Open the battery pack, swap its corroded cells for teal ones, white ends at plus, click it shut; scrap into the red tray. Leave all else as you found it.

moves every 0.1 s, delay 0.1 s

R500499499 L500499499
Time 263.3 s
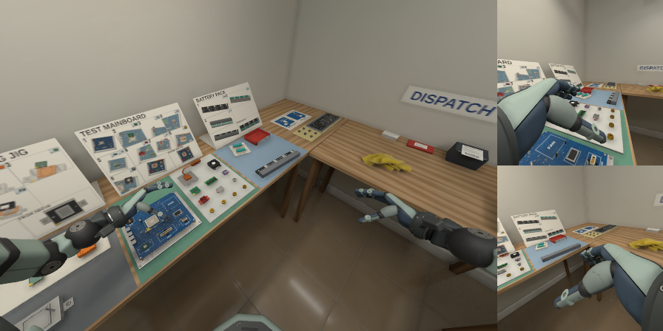C542 R587603320422554532533491594080t513490603i518589604m503590605r489590602e627601216 L440611330586546524503543410081t513510603i518411604m503411605r489410602e388550262

R500498499 L500498499
R500493499e500493500 L500493499e500494500
R500486499e500486500 L500486499e500487500
R500480499e500481500 L500480499e500481500
R500475498e501478501 L500475499e501476500
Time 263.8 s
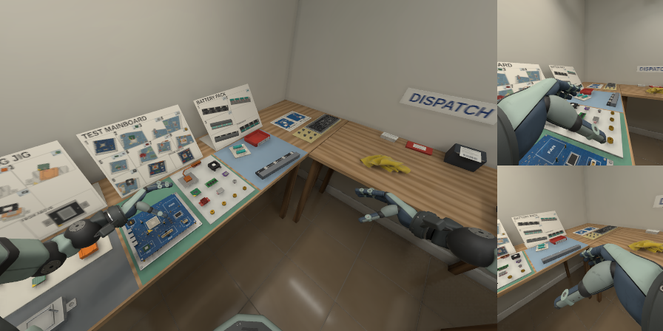C542 R587603320422554532533491594080t513490603i518589604m503590605r489590602e627602216 L440611330586546524503543410081t513510603i518411604m503411605r489410602e388551262

R500473499e501476501 L500474499e502475500
R500477499e501478501 L500477499e501478500
R500481499e500481500 L499481499e500482500
R499481499e500481500 L499481499e500482500
R499481499e500481500 L500480499e499481500
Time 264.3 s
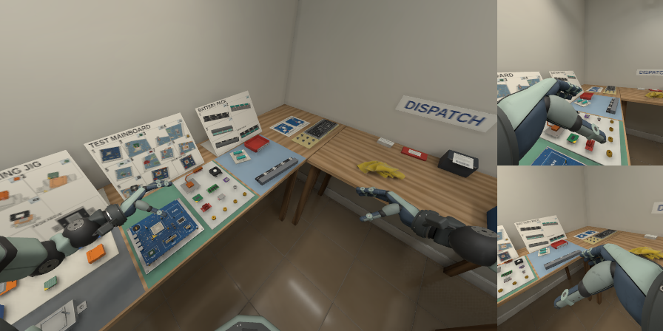C542 R587601320422554532533491594080t513490603i518589604m503590605r489590602e627601217 L440609330586546524503543410081t513510603i518411604m503411605r489410602e389550262

R500479499e500479500 L500478499e500479500
R500478499e500479500 L500479498e500480500
R500479499e500479500 L500480498e500481501
R500480499e500479500 L500480499e500481501
R500480499e500480500 L500479500e500481500
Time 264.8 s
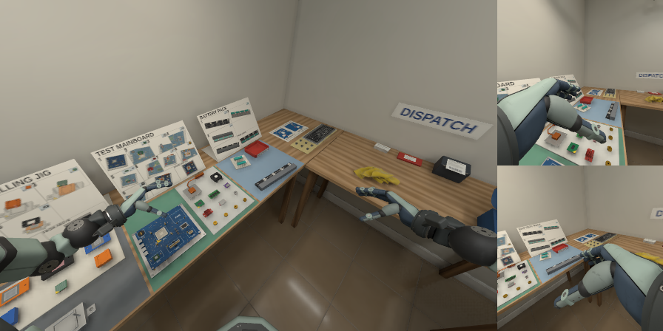C542 R587602320422554532533491594080t513490603i518589604m503590605r489590602e627601217 L440610330586546524503543410081t513510603i518411604m503411605r489410602e389550262

R500480499e500481500 L500480499e500481500
R500481499e500480500 L500481499e499482501
R500485498e499481498 L500485498e498485501
R500490498e499487498 L499490499e498490501
L499496499
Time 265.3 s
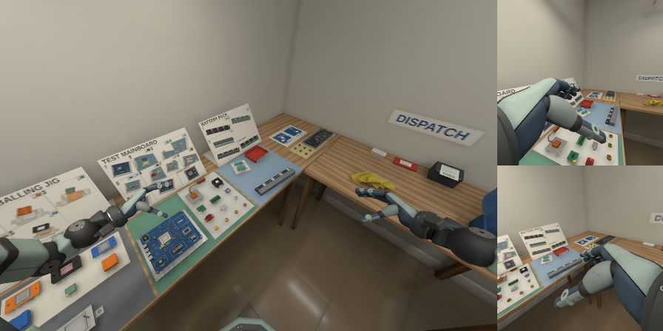C542 R587603320422554532533491594080t513490603i518589604m503590605r489590602e627601216 L440611330586546524503543410081t513510603i518411604m503411605r489410602e388550262

hold
R500499500
hold
hold
B500499501
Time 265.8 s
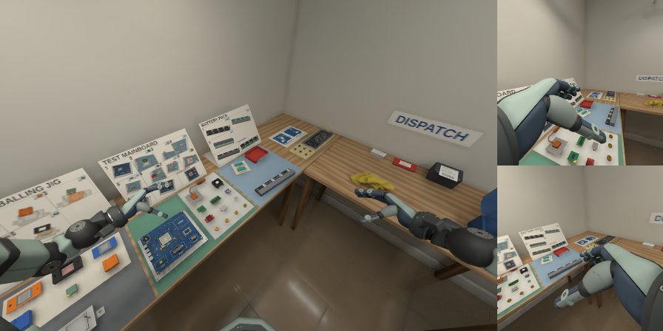C542 R587603320422554532533491594080t513490603i518589604m503590605r489590602e627601216 L440611330586546524503543410081t513510603i518411604m503411605r489410602e388550262

B502495505
B505489511
B509482518
B512476524
B515470530
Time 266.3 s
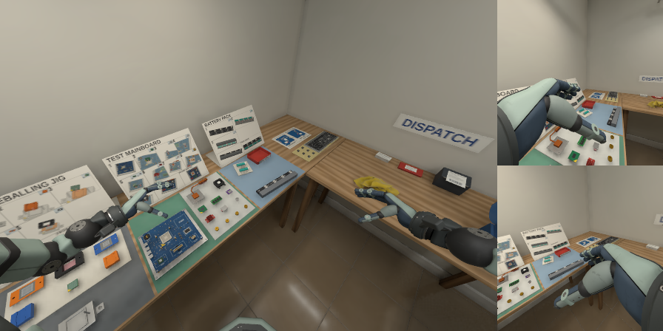C542 R587603321422554532533490594080t513490603i518589604m503590605r489590602e627601215 L440611331586545524503543410081t513510603i518411604m503411605r489410602e388550263

B518465536
B521459543
B523454547
B526450552
B528446556
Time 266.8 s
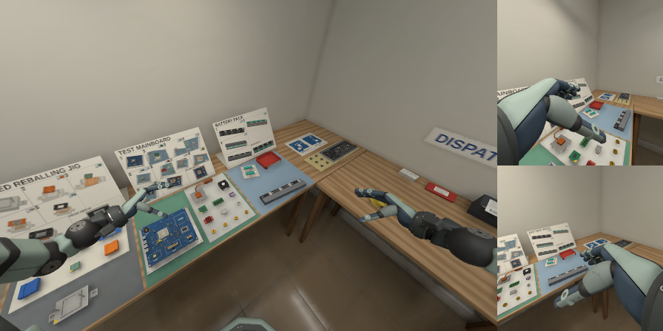C542 R587603321422554532533491594080t513490603i518589604m503590605r489590602e625601213 L440611331586545524503543410081t513510603i518411604m503411605r489410602e387550264

B530443558
B531440562
B533438565
B534438565
B534436566
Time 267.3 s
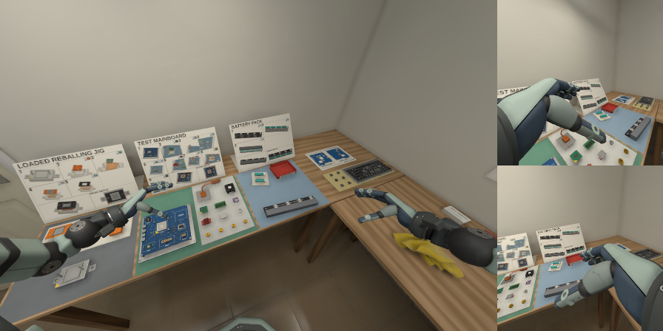C542 R587603321422554532533491594080t513490603i518589604m503590605r489590602e623601212 L440611331586546524503543410081t513510603i518411604m503411605r489410602e385550264

B534436566
B534437566
B533439564
B532439563
B531442560
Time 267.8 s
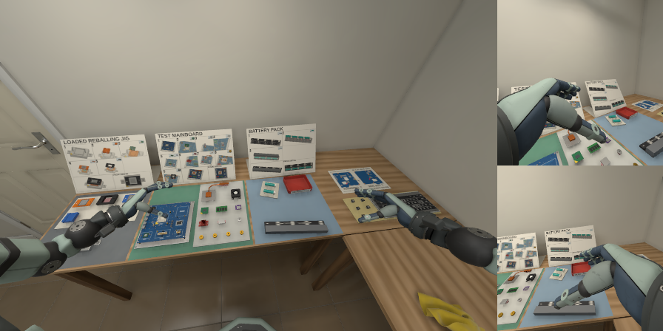C542 R587603321422554532533491594080t513490603i518589604m503590605r489590602e623601212 L439611331586546524503543410081t513510603i518411604m503411605r489410602e385550264

B529445558
B527448554
B524453548
B522457544
B519462539
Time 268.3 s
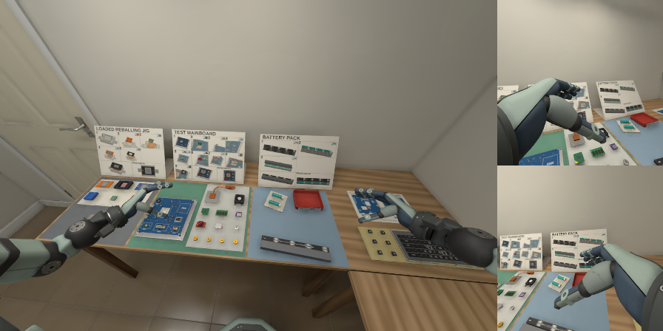C542 R586604320422554532533491594080t513490603i518589604m503590605r489590602e624601213 L439611330586546524503543410081t513510603i518411604m503411605r489410602e386550263

B516468533
B513474527
B510480520
B506486514
B503493508
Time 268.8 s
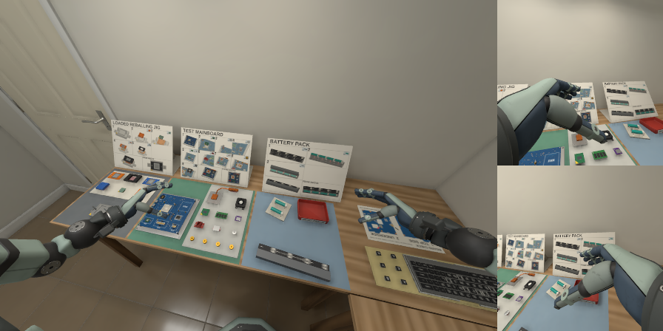C542 R586603320422554532533491594080t513490603i518589604m503590605r489590602e625601215 L439611330586546524503543410081t513510603i518411604m503411605r489410602e387550262

hold
hold
hold
hold
hold
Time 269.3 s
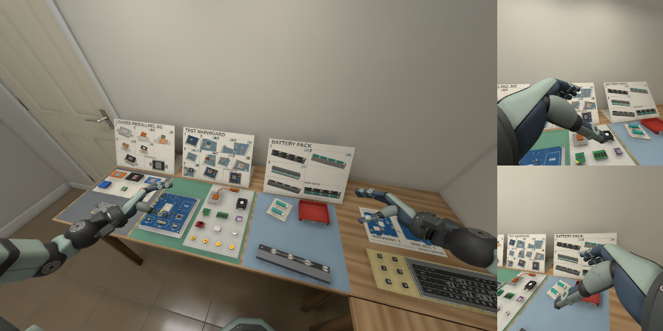C542 R587603320422554532533491594080t513490603i518589604m503590605r489590602e627601216 L440611330586545524503543410081t513510603i518411604m503411605r489410602e389550262

hold
hold
hold
hold
Rt515507502i501506498m500503500
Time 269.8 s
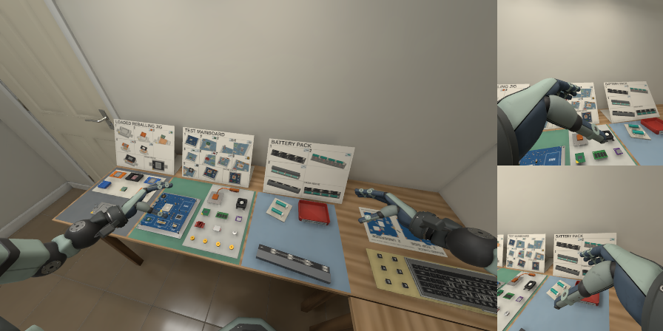C542 R587603320422554532533491594080t513490603i518589604m503590605r489590602e627601216 L440611330586546524503543410081t513510603i518411604m503411605r489410602e388550262

Rt540532497i502517491m500513497r499506498
Rt551559483i503524485m500523493r498518492
Rt534576466i504526479m500530487r497522488
Rt502571461m500523487r497524484
Rm500517487
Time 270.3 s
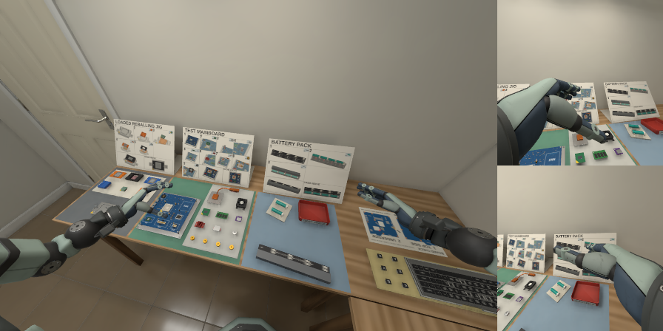C542 R587603320422554532533491594051t567551584i521613590m503617597r487608594e627601216 L440611330586546524503543410081t513510603i518411604m503411605r489410602e388550262

Rt483524485i501503497m501506495r499505496
Rt491506498i497494506m500496503r500497502
Rt494491507i492469520m500463518r500478513
Rt490477511i493441522m500425505r503438509
Rt481465508i495432513m501420474r505421479
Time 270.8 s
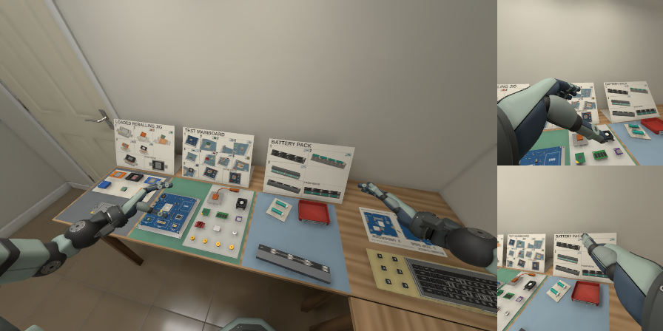C542 R587603320422554532533491594011t548581569i517602598m503607602r486607594e627601216 L440611330586546524503543410081t513510603i518411604m503411605r489410602e388550262

Rt474462498i499453502m502445458r505439461
Rt479472494i500479497r503473458
Rt487484496
Rt493493498i500499500m500499495
Rt496498498m500500498
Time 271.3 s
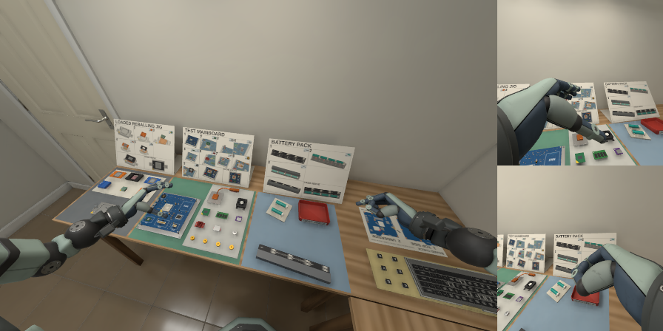C542 R587603320422554532533491594000t521538570i514543605m505537564r492534556e627601216 L440611330586546524503543410081t513510603i518411604m503411605r489410602e388550262

Rt498499499i500499500e501495499
Rt499499499i500499500e502491497
Rt499500499e502491497
R499502498501499500500i500499500e502491497 L503501498500500501500t500498501i500502501m500503500r500503500
R499506498502496499500e501496497 L512505496500501503500t500494501i500506501m500506500r500506500
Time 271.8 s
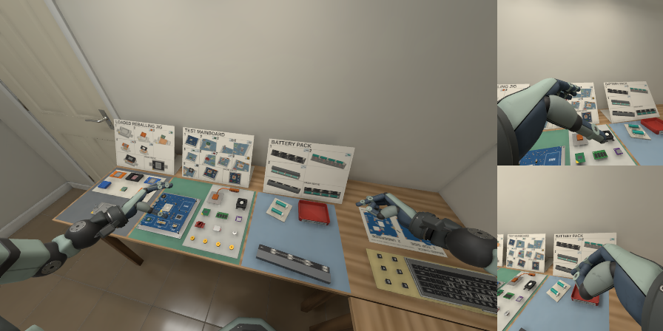C542 R587603320422554532533490594000t518537568i514541605m505537562r492534555e627598215 L440611330586546524503543410081t513510603i518411604m503411605r489410602e388550262

R498512497503493497500 L523511495499501505500t500491501i500509501m500509500r500509500
R498517496504490497500 L534516493498501508500t500489500i500511500m500511500r500511500
R497521494504488497500 L542520491498502510500t500489500i500510500m500511500r500511500
R496524494505487496500 L546522490498503511500t500489500i500511500m500512500r500511500
R494526494506485495500 L548524489498503511500t500496500i500502500m500501500r500506500
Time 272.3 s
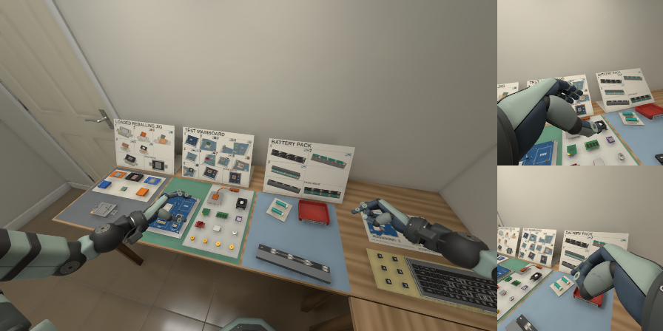C542 R585612318420556522516483597000t518537568i514540605m505537562r492534555e627597214 L456619327579557521495540409059t513497604i518425605m503424605r490424602e391550268

R494528493507484495500 L548524489498502511500t500486500i500507500m500503500r500506500
R494529493507483495500 L548523489498502511500t500498500i500501500m500502500r500501500
R494529493507483494500 L548523489497502511500t500497500i500504500m500505500r500503500
R493529493506484494500 L548524489497502511500t500498500i500502500m500501500
R493529493506484495500 L548524490498503511500t501486498i500508499m500503499
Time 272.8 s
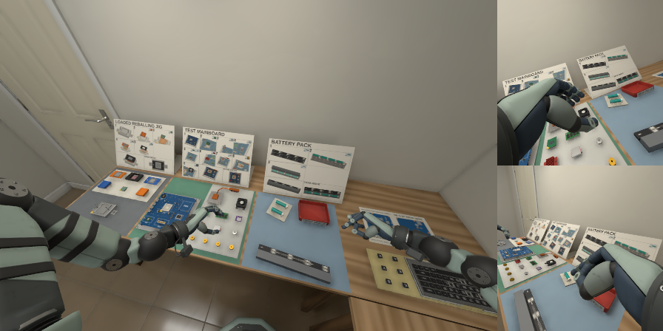C542 R582628315423563506484471594000t518537568i514540605m505537562r492534555e629593219 L481633321566574514483533407046t513489605i518431605m503430605r490431602e402556286

R493529493507483495500 L548523489498503511500t500501500i500501500m500502500
R494529493507483494500 L548523489498502511500
R495528493506484494500 L547523490498502511500
R495527492506485495500 L545522490498502511500t500504500
R494525492506486495500 L541520490498502510500t500501500e579481505
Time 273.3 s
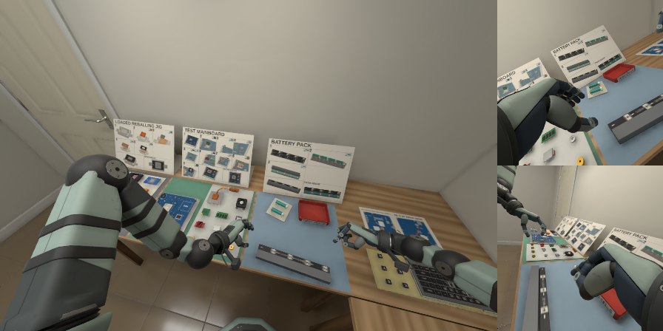C542 R579645311430571490452464580000t518537568i514540605m505537562r492534555e631580236 L507647315550586508472524407043t513488605i518433605m503432605r490432602e433559305

R493523493506487495500 L538519490498502509500e568490499
R493521494506487496500 L536518491498501509500
R493521494505487496500 L536519492498501510500
R493522494505487495500 L540521491498501511500
R494521495505488495500 L544523490498501511500e539536497
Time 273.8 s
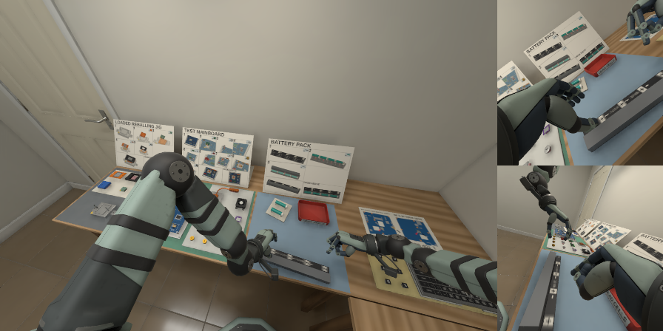C542 R576658307440578481431462562000t518537568i514540605m505537562r492534555e627578256 L528658311534594503465516408044t513489604i518433605m503432605r490432602e466558305

R495518495504489496500 L542521490498502510500e525544500
R495514495504491497500 L533518492498502509500e515541499
R495510496503494498500 L521512494499501507500e512530497
R497507497502496498500 L512507495e507521498
R498503498
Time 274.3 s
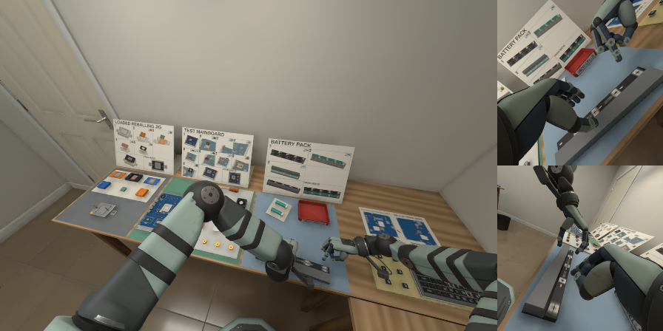C542 R574667305448582477420462547000t518537568i514540605m505537562r492534555e622580265 L546668307519598499461507408044t513489604i518433605m503432605r490432602e479577304

hold
L499499500500500500500
hold
L499499499
hold
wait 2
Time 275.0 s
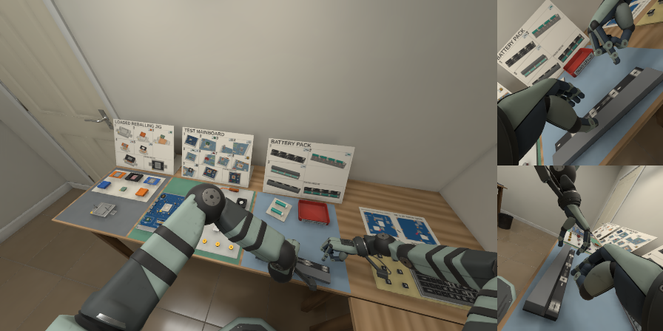C542 R574667305449583477419463546000t518537568i514540605m505537562r492534555e622581266 L547668307519598499461507408044t513489604i518433605m503432605r490432602e479579304

hold
hold
R499498498 L498499498
hold
R498498498
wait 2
R492504500500499500500 L500509497e499512500
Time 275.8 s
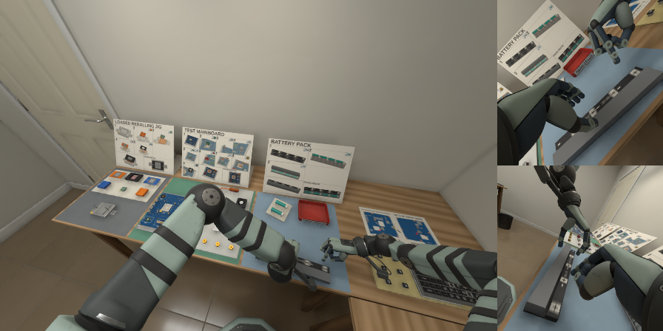C542 R574667305449583477419463546000t518537568i514540605m505537562r492534555e622580266 L546668306519598499461507408044t513489604i518433605m503432605r490432602e479579304

R485509501 L500519494e497525499
R476514502500499500500 L499523494e495529499
R472516503500499500500 L499521497e495525498
R476518502500499500500 L500517498e496521497
R483519501 L499513498e497516497
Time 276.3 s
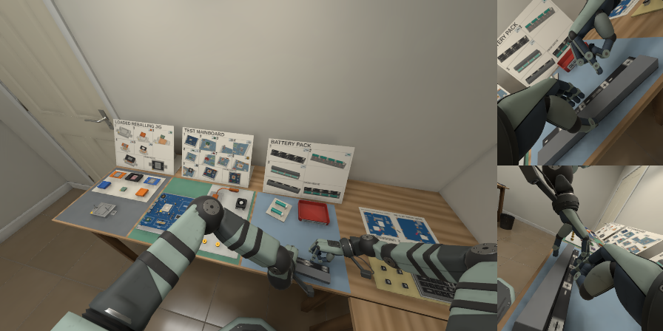C542 R563674306449582476419462544000t518537568i514540605m505537562r492534555e619585271 L547678305519598499461507408044t513489604i518433605m503432605r490432602e478590303

R491517499 L499507498
R497514499
R499512499
R499509499
R500508499 L499500499
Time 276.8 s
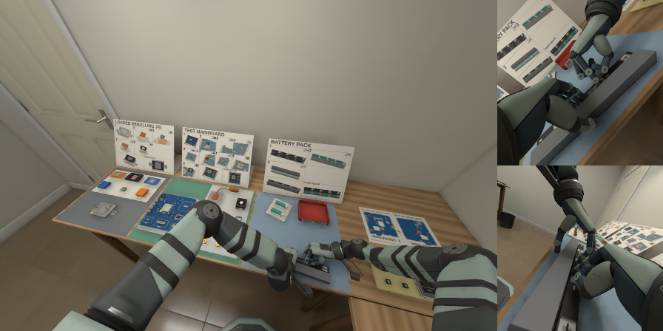C542 R560682307448582476419462544000t518537568i515539604m505537562r492534555e615593275 L547681305519598499461507408044t513489604i518433605m503432605r490432602e477594303

R500511499500500499500
hold
R500511498499500498500
Ri499502501
hold
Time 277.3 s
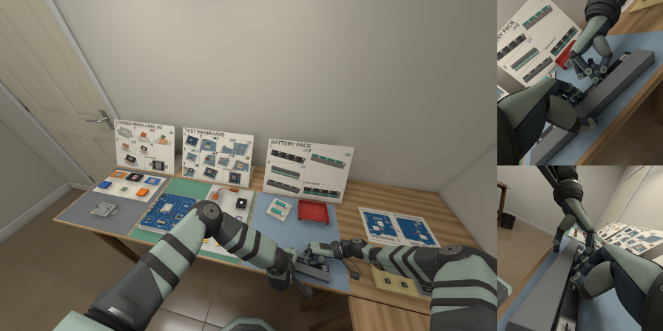C542 R560682308448582476418461542000t518537568i515539604m505537562r492534555e614595276 L547681305519598499461507408044t513489604i518433605m503433605r490432602e477594304

Ri499503501
R500512498
L500500502m500499500
hold
hold
Ri498503501
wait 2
Lt500496500i500504500m500503500r500503500
Lt500495500i500505500m500505500r500505500
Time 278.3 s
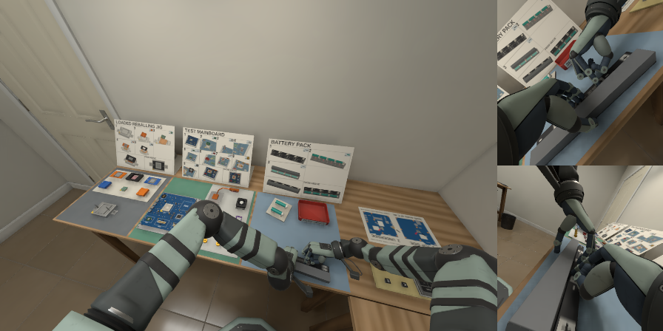C542 R560682308448582476418460542000t518537568i515539604m505537562r492534555e614595276 L547681306519598499461507408044t513489604i518433605m503432605r490432602e477594304

Ri498504501 Lt500495500i500505500r500505500
Lt500496500i500505500m500505500r500505500
Lt500496500i500506500m500505500r500505500
Ri498505501 Lt500496500i500506500r500505500
Lt500501500i500506500m500505500r500505500
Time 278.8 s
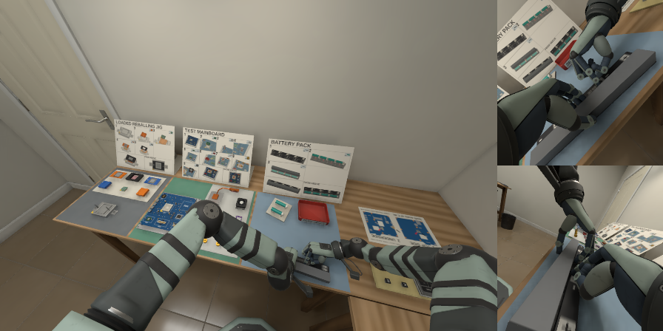C542 R560682308448582476418461542000t518537568i515539604m505537562r492534555e614595276 L547681306519598499461507408031t513484605i518441606m504439605r490439602e477594304

Li500506500m500505500r500505500
Li500501500r500505500
L500501501m500505500r500505500
Lm500505500r500505500
Ri498506502 Lt500497500i500503499m500499500r500505500
Lt501484497i500510497m500502499r500502499
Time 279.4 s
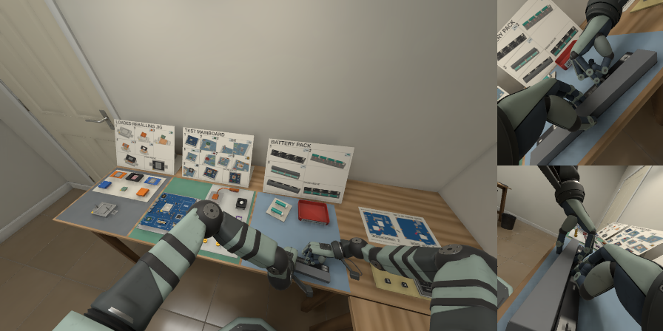C542 R560682308448582476418461542000t518537568i515539604m505537562r492534555e614595276 L547681306519598500461507408028t513485605i518444606m504446605r489447603e477594304

Lt502472492i499516495m500505498r500504498
Lt503465487i499520493m500509497r501506498
Lm500509496r501506498
L499499500t503466487i499521492m500510496
L499496501
L499493501m501510496
Ri498505501 L499491501
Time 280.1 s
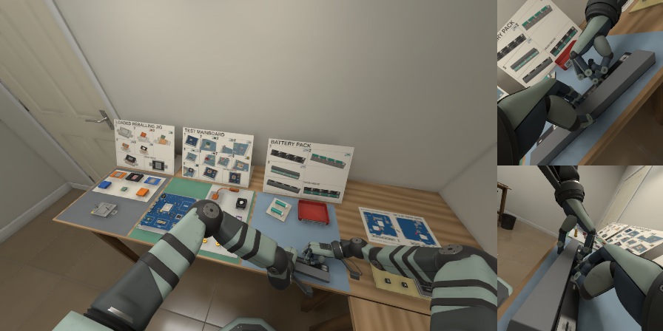C542 R560682308448582476418460542000t518537568i514541605m505537562r492534555e614595276 L547680306519598499460507408024t512482604i514445605m502446605r490447602e477594304

L499491500
L500493500
L500489501
L499483501
R500507498 L492480504
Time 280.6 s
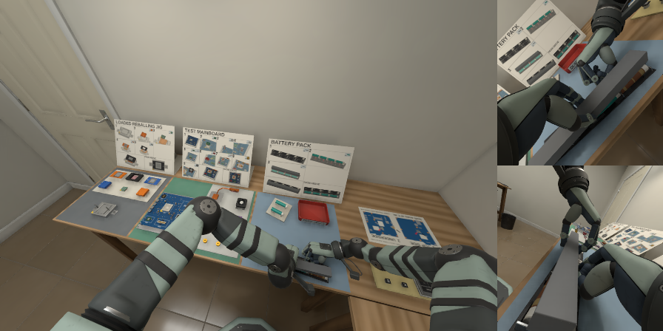C542 R560682308448582476418460542000t518537568i514540605m505537562r492534555e614595276 L547674306519598499461507408024t514482605i513446605m503447605r490449602e476592305

R500499498 L479481510500499500500
R499486499 L465486517t500466487i503522492r500503499e465486510
R498471499 L456493520500499500500e456487510
R502462496i500499500 L450496521e451485507
R510460493 L449497520500499500500e450484503
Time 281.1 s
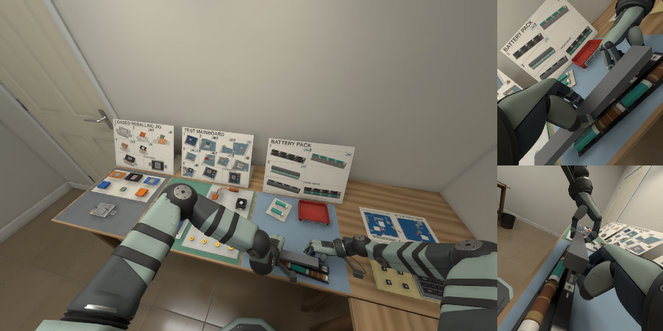C542 R560674306449583476418463543000t518537568i514542605m505537562r492534555e616588273 L531667312519598499462507408024t512483605i513447605m503447605r489448602e462584308

R519470492 L450497521500498500500e451484500
R526484492i500499500 L451498522e451485496
R525495493 L451499523e450489493
R518499495 L450498523500499500500e451490488
R510500496 L449498521e454493486
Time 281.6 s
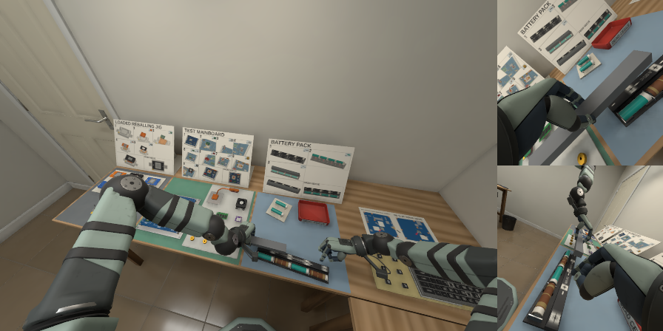C542 R572664304449583476418463543000t518537568i514540605m505537562r492534555e622577266 L505666325519598500464507407024t512483605i513446605m503447605r489448602e435576308

L449498521500499500500e459493484
L452498521e464495483
L457497519500499500500e469496483
L465498515
L476499510t501465486i503522491
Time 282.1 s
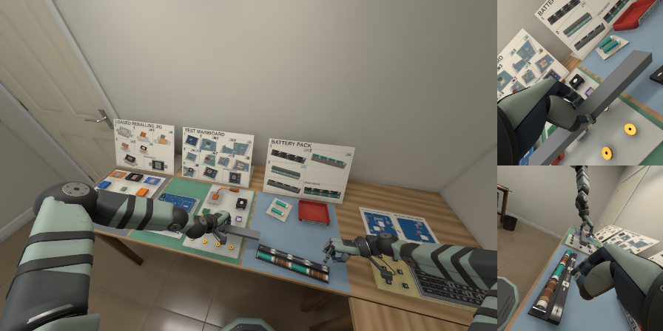C542 R574664303449583476418463543000t518537568i514540605m505537562r492534555e623578265 L481665336519598500465507406024t512483605i513446605m503447605r489448602e413572299

L486500505
L494500502i502521492
Li497515494
Lt504464486i496513495
hold
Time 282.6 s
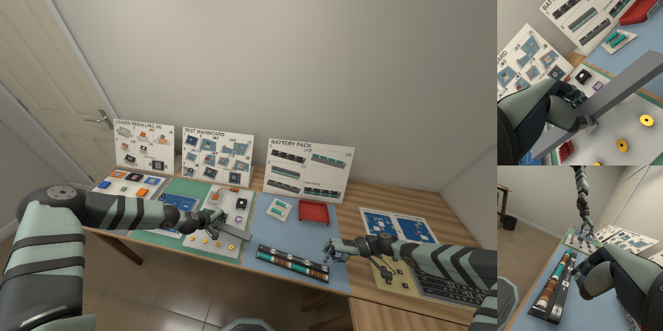C542 R574664303449583476418463543000t518537568i514540605m505537562r492534555e623578265 L476665339519598500466507406024t509484604i519448605m504447605r490446603e409571296

Lt506464487i499516494
hold
L499499497
hold
hold
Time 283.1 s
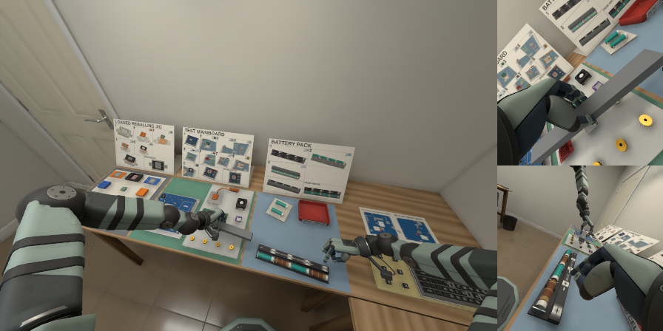C542 R574664303450583476418463543000t518537568i514540605m505537562r492534555e623578265 L476665338519598500466507406024t511483604i520447606m504446605r489446603e409571296

hold
Lt507465487
hold
hold
Lt504465486
Lt501465486i497517493r500504499
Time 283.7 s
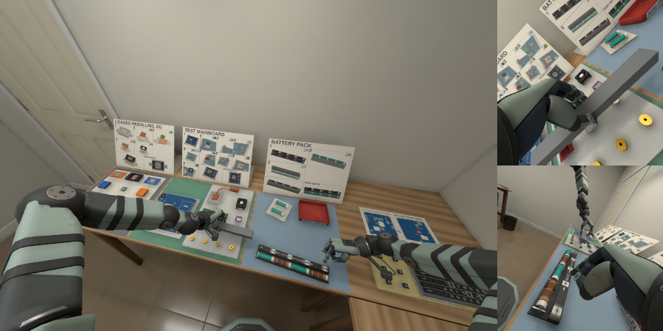C542 R574664303450583476418463543000t518537568i514540605m505537562r492534555e623578265 L476665338519598500466507406024t514483605i520446606m504447605r490448602e409571296

Lt500465486m500508497
hold
hold
hold
Rt500500502i500503501
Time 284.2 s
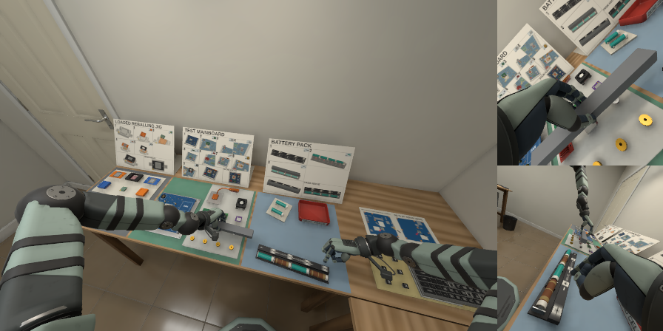C542 R574664303450583476418463543000t518537568i514540605m505537562r492534555e623578265 L476665338519598500466507406024t513483604i518446606m504446605r489447603e409571296

Rt499498515i498514503
Rt498484532i498532503
Rt496464535i498540500
Rt496455522i500537496
Rt498467507
Rt499482499
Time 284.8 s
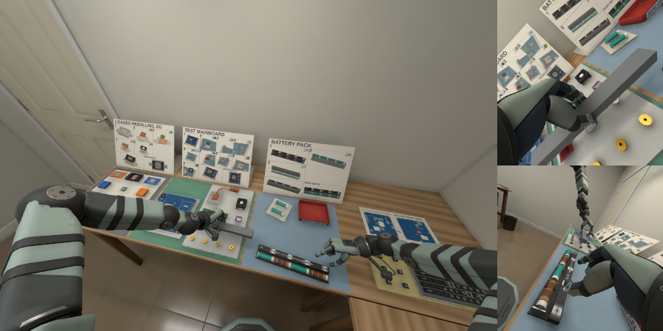C542 R574664303450583476418463543035t514509605i512578607m505537562r492534555e623578265 L476665338519598500466507406024t513483604i518446606m504446605r489447603e409571296

Rt499492498
hold
hold
Rt500499500
hold
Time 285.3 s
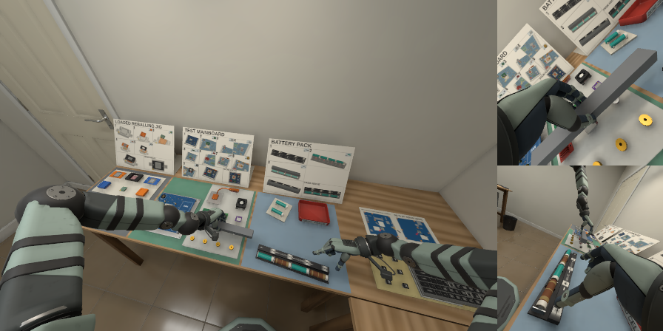C542 R574664303450583476418463543058t512490603i513586605m505537562r492534555e623578265 L476665338519598500466507406024t513483604i518446606m504446605r489447603e409571296

hold
hold
hold
R499500498499505500500t500502500i499498500
R499501497497510500500t500505501i499495500
R499502495496515501500t500508501i500492500
